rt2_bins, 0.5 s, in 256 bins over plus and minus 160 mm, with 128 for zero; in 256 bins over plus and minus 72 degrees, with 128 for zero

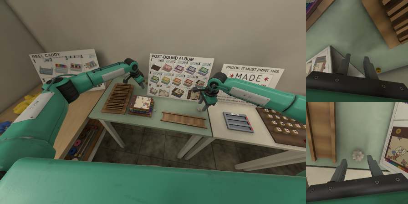R 564 -297 852, 1 0 -100, 99 15 1, 52. L 747 133 845, 18 -22 -96, 78 62 0, 34. Camera 133 4 1391, 64 4 -77, 6 -100 0

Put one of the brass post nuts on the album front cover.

0 128 128 128 128 128 128 135 144 124 128 126 127 117 176
